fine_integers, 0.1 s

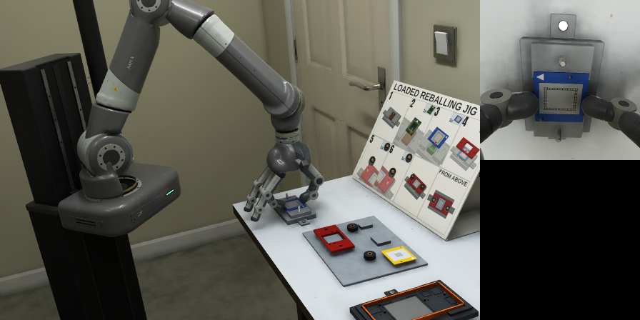R 468 215 27, -1 -1 -100, -70 -72 2, 40, tips 0 -32 158, 30 113 166, 0 31 160, -30 113 166. Base. Camera 1036 -916 644, -50 79 -35, 86 49 -13
46763,21455,2699,28987,-11731,-77,4033,0,-3235,15752,3034,11267,16588,0,3128,15993,-3034,11267,16588,0,0,0

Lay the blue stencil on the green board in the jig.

46764,21470,2628,28983,-11724,-80,5128,0,-3891,16054,3034,12472,15714,0,3704,16311,-3034,12473,15714,-4,0,0
